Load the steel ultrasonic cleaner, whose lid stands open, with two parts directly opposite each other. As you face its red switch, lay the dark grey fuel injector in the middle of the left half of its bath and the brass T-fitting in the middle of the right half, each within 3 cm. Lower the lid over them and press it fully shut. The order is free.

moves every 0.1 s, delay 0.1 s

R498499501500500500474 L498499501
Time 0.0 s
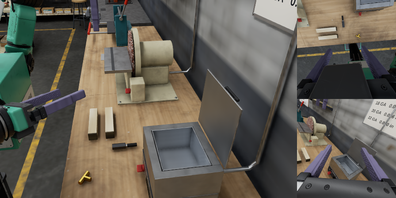C531 R455571376559507580578472445080e408637331 L457557461500600500514500401080e396533482

R502504501499500501500
R507513502497499503500
R514525503495498506500 L499500501
R519537504492498509500
R521547506490497511500
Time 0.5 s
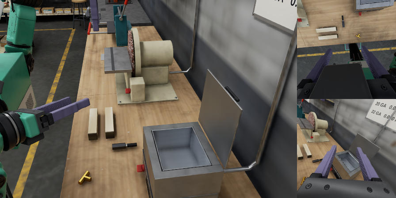C531 R460578377557515581581474448054e407638332 L457557461500600500515500401080e396533482

R519552508488497512500
R515554511487497512500
R510555513487498512500
R505556515487498512500
R500555518487498512500
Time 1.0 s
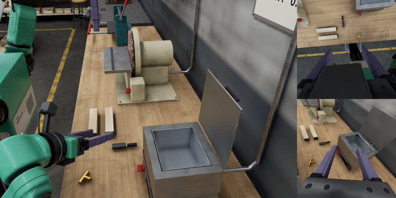C531 R469607381546544577589483457054e401640332 L457557461500600500515500401080e396533482

R495554520487498511500
R491553521487499510500
R487551522487499510500
R483549523488499509500
R480548524488499509500
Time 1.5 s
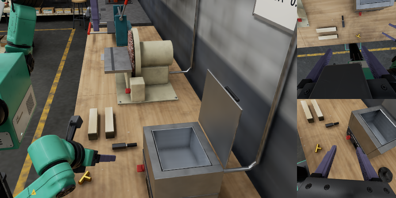C531 R466636392533568565592492463054e394640331 L457557461500600500515500401080e396533482

R477546525488499508500e497500500
R475544526488499507500
R473542527489499507500
R471540526490499506500
R470539526490500506500e505509511
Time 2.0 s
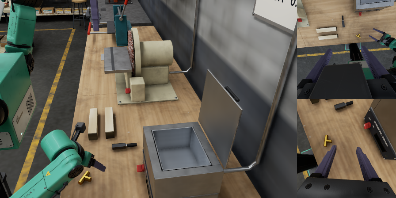C531 R453661406521584549594497466054e393639331 L457557461500600500515500401080e396533482

R470536526490500505500e505513516
R472532524491500505500e505513518
R475526520493499504500e502512516
R480520516495499503500
R487512510497500502500
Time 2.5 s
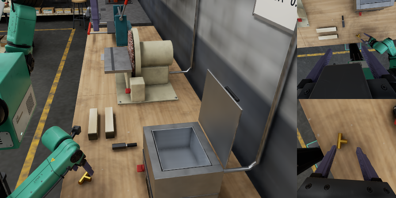C531 R439678418513593536594500466054e395645338 L457557461500600500515500401080e396533482

R494505504
hold
hold
hold
R499499500
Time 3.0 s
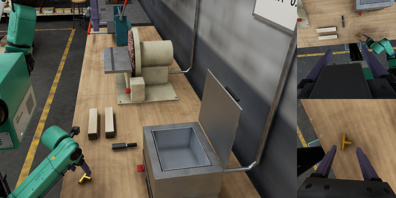C531 R437681420512593534594500466054e395647341 L457557461500600500515500401080e396533482

hold
R498499500
R498499500
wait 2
R500504503
R500510506
R501516509
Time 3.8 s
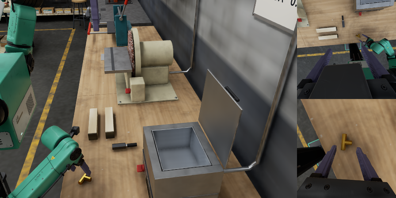C531 R437681421512593534594500466054e395647341 L457557461500600500515500401080e396533482

R502520511500501499500
R502522510
R501521507
R500517504500500500500
R500513502
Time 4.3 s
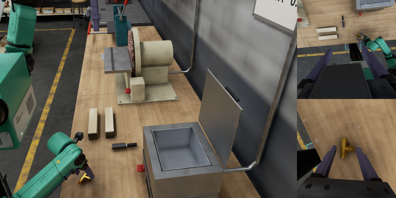C531 R438692425513593533594500465054e394648344 L457557461500600500515500401080e396533482

hold
R499502500
hold
R499500500500500500460
R499499500500500500460
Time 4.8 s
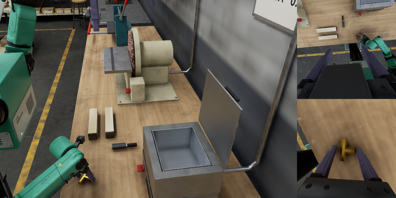C531 R439696426513593533594500465054e393649344 L457557461500600500515500401080e396533482

R499499500500500500460
R499499500500500500490
R499494500500500500490e498501502
R499486500500500500490
R502475499500503500500
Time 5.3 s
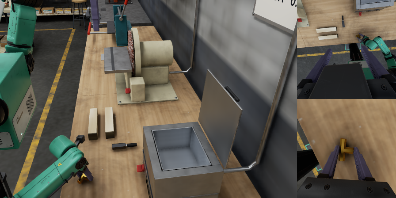C531 R439694426513593534594500465037e393649345 L457557461500600500515500401080e396533482

R506462499500507500500e516501504
R512454498500510500500e531499503
R517451497500513500500e543495503
R522451495500515500500e550490504
R526453494500516500500e552485506
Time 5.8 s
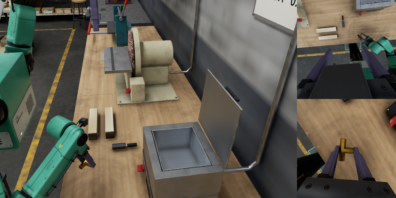C531 R445672425518593531586500450037e405648346 L457557461500600500515500401080e396533482

R530456493500516500500e551480506
R534459493500516500500e548474505
R539463492500516500500e543469502
R543468491500517500500e537465498
R546472490500516499500e531464496
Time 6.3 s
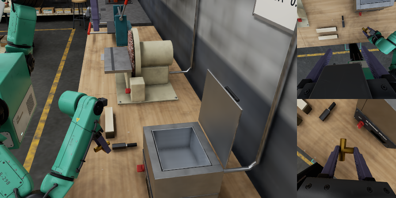C531 R463651420526594524568500426037e431637348 L457557461500600500514500401080e396533482

R548476489500516499500e526464495
R549481489500515499500e521465495
R551485489500515499500e517470500
R552488489500514499500
R552492489500513499500
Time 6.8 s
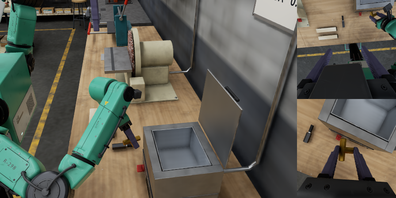C531 R490641414531594515544500410037e444618347 L457557461500600500515500401080e396533482

R552495489500513498500
R553498489500512498500
R550500489500511499500
R546502491500510499500
R538503492500508498500
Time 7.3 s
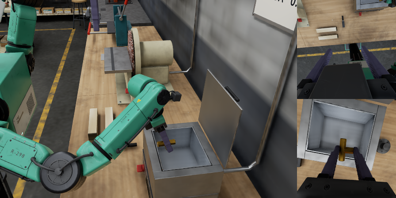C531 R518639408533594508522500403037e450611354 L457557461500600500515500401080e396533483

R530503494500506498500
R519502496
R507501499499501499500
hold
hold
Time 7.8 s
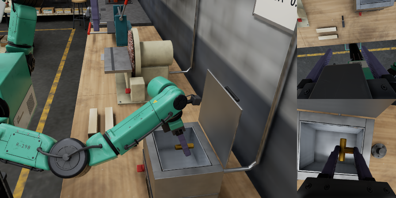C531 R530641406535593505514500401037e453606361 L457557461500600500515500401080e396533483

hold
hold
R499507500
R499516500
R498527500
R498536500
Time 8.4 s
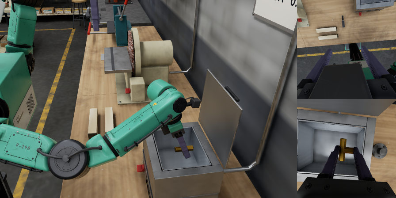C531 R530644406535593505514500401037e453608361 L457557461500600500515500401080e396533483

R499540500
R499540499
R498532500
R498523500
R498515500
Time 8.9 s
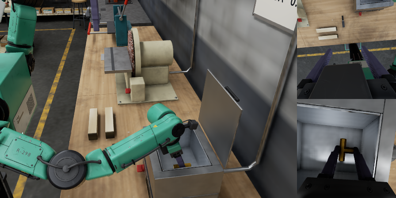C531 R530664406535594505514500401037e450616360 L457557461500600500515500401080e396533483

R498511500500500499514
hold
R499500500
hold
R499499500
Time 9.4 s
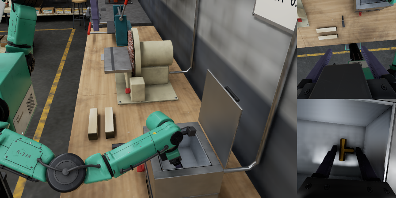C531 R529669406536593505515499401051e449618360 L457557461500600500515500401080e396533483

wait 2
R499490500
R498480500e502496502
R497467500
R495458501
R489453507500500499500
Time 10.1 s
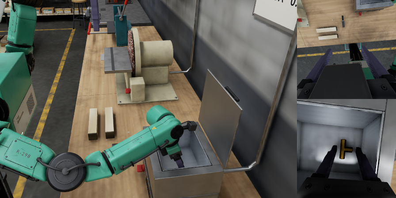C531 R529662406536593505515500401051e450616360 L457557461500600500514500401080e396533483

R481455515501500498492
R473465525501500497500
R468476533500500496500
R466486539500500496500
R465493542501500496500e503500513
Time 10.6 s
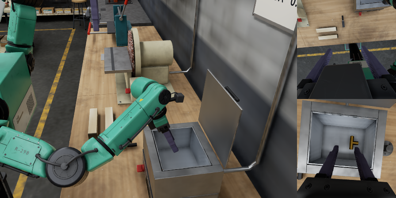C531 R519642415541591506515500401043e451612359 L457557461500600500515500401080e396533483

R465498542501500496500e503499514
R465499541501500496500e504495516
R465498541501500496500e505490519
R465499540501500496500e505487522
R465502540501500497500e504487525
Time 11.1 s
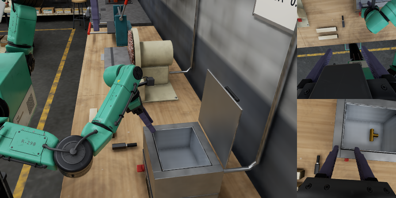C531 R501640437548587507514500401043e453610367 L457557461500600500514500401080e396533482

R465506540501500497500e502490529
R465512538e500492530
R466518535500499499500e497497531
R467526530
R469532526500500501500e492510526
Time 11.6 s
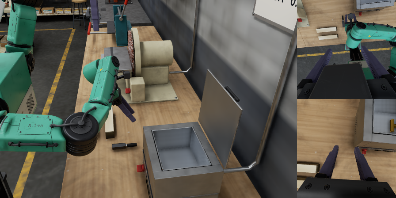C531 R483645458552585507514499401043e454605383 L457557462500600500515500401080e396533483

R473539521500500503500e492510521
R477544515500500504500e492513515
R481546509500500505500
R485544504500500505500
R490535501500499505500
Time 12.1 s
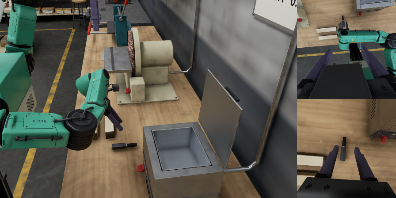C531 R470667469548587506514499401043e449611394 L457557462500600500515500401080e396533482

R493523499
R496512498500500502500
hold
hold
hold
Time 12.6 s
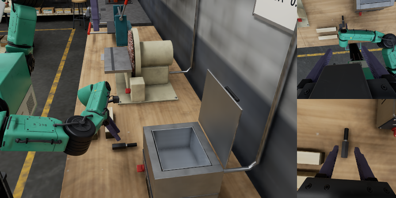C531 R467678469543590506514499401043e447616394 L457557462500600500515500401080e396533482

hold
hold
R500498498
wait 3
R500505500500500502500
R502511501500500504500
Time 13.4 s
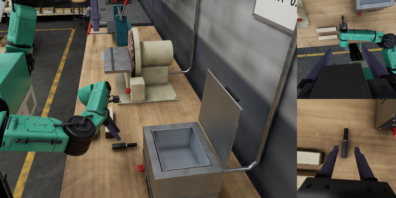C531 R468678469543590506514499401043e447616394 L457557462500600500515500401080e396533482

R504517502499500507500
R506522502499500509500
R505524502499500508500
R504523502500500506500
R503519501
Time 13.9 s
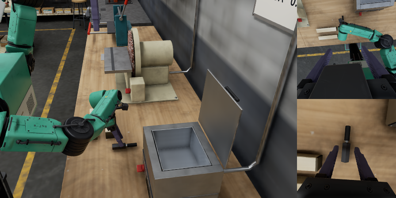C531 R470689471531595504514499401043e445619397 L457557462500600500515500401080e396533482

R501515500
R500508499500499500500
hold
R499499499
R499499499500500500460
R499499499500500500460
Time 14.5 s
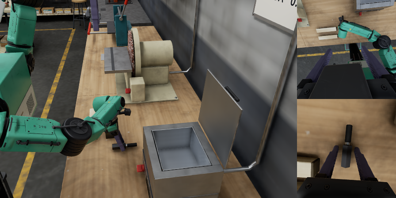C531 R471695471529596504515500401043e443621399 L457557462500600500515500401080e396533482

R499499499500500500460
R499499499501500500477
R499497499
R499489499
R500479498
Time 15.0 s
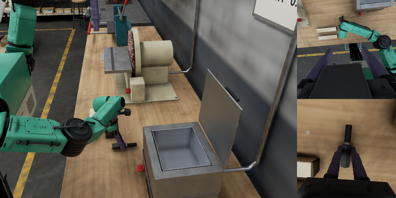C531 R471695471529596504515500401024e443621398 L457557462500600500515500401080e396533482

R501465497
R503453496
R506447493
R510446490
R514446487
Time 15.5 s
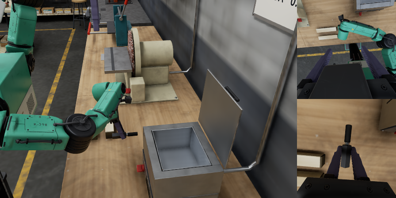C531 R473676469529596505515501401024e448614395 L457557462500600500515500401080e396533482

R518448485
R523452481
R527456477
R531462474
R535468471
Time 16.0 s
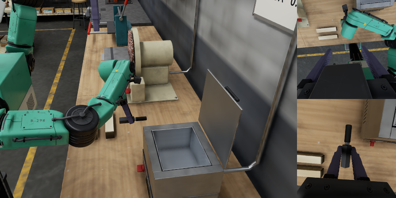C531 R484650461528596505515501401024e453603388 L457557462500600500515500401080e396533482

R539476468499501499500
R541482467
R542488466
R542493466
R540498466
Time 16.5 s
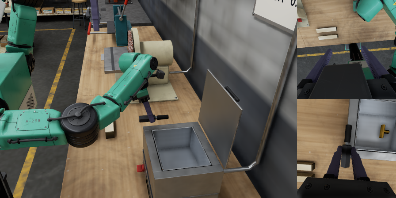C531 R505639444529596504514500401024e455596379 L457557461500600500515500401080e396533482

R537500469
R529501476
R519501484
R508500492
hold
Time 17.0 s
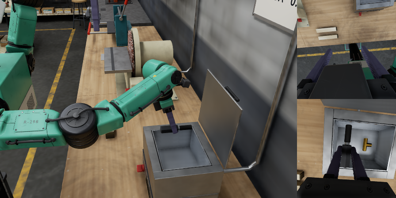C531 R523640430529596504514500401024e456594377 L457557461500600500515500401080e396533482

hold
hold
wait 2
R498499500
hold
R497498501
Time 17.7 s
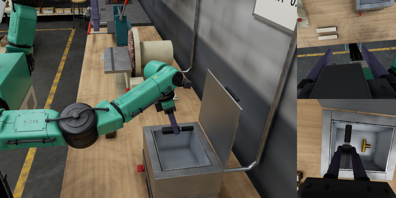C531 R524640429529596504514500401024e456594377 L457557461500600500515500401080e396533483

hold
R498498500
hold
R498502499
R498510499
R499521499
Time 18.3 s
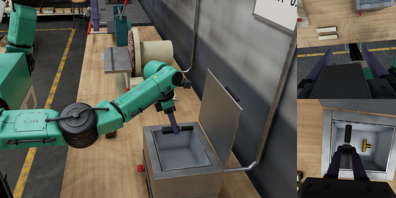C531 R523640430529596504514500401024e456594377 L457557461500600500515500401080e396533482

R499531499
R498538499
R498541499
R498536500
R498527500
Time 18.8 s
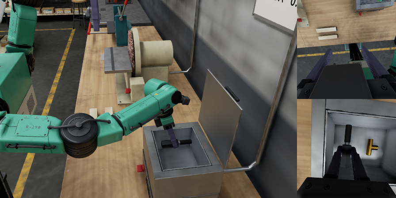C531 R524658430529596503514499401024e455602376 L457557461500600500515500401080e396533483

R498518500
R498512500
R498508499500500500516
hold
hold
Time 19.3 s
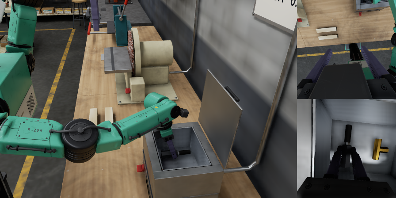C531 R524669430529596504514499401029e454607377 L457557461500600500515500401080e396533482

hold
hold
hold
R498490500
R498478500
R499463500501500496500
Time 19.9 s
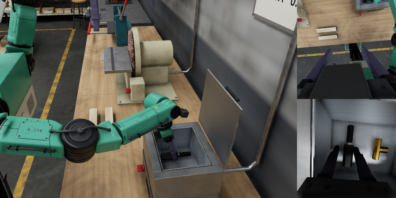C531 R524667430529596504514500401040e454606377 L457557461500600500515500401080e396533482

R501453499501500492500e502489486
R504446496502500488500
R507443494502500486460
R512444488502499485500
R516447483502499486500
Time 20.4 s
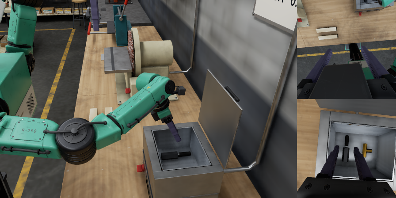C531 R526643429544589506514500401040e455599368 L457557461500600500515500401080e396533483

R521450478502500487500
R523452475502500488500
R523453473502500488500
R523452473502500488500
R523452474502500488500
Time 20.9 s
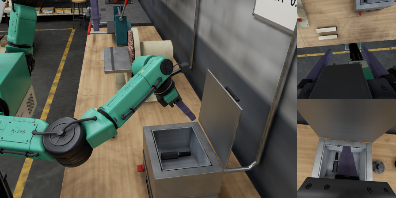C531 R537616417564576510515500401000e454592358 L457557461500600500515500401080e396533483

R522452475502500488500
R523453475502500488500
R525455477502500488500
R530466484501500491500
R533479492500500494500
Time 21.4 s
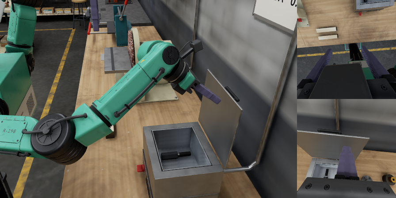C531 R550592403579561512515500401000e452585354 L457557461500600500515500401080e396533483

R531493500500500496500
R525503504500500498500
R515510504
R505514502
R494511499500500500500
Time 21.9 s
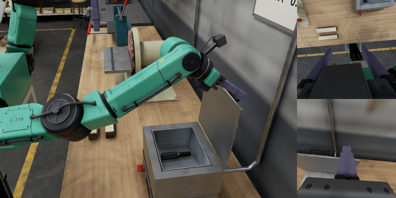C531 R565588402582556513516500401000e454581366 L457557461500600500515500401080e396533482

R486507497500500501500
R477504496500500503500
R468505496499500506500
R456509494498500509500
R449514493498500511500
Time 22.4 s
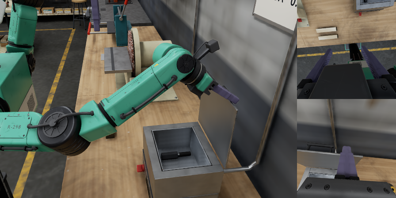C531 R558591401580558513516500401000e453584357 L458557461500600500515500401080e396533483

R447521492498500512500
R448526493498500512500
R451532493498500513500
R455537494498500513500
R459541494498500514500
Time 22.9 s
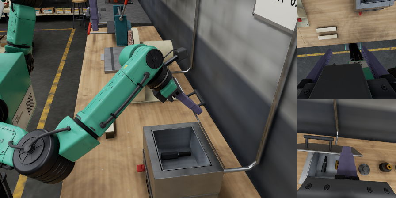C531 R532600397570571511515500401000e448589342 L456557461500600500514500401080e396533483

R462544495497500513500
R466547495498500510500
R469549496
R474550496
R479549497
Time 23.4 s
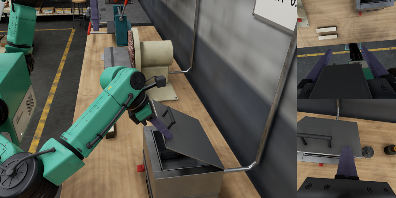C531 R514620394559581509515500401000e441595332 L457557461500600500514500401080e396533482

R484543498
R489535499
R492527499
R494520499
R495517500
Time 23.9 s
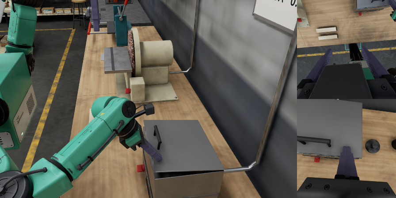C531 R508639393558581509515500401000e435601327 L457557461500600500515500401080e396533482

R495516500
hold
R496507500
hold
hold
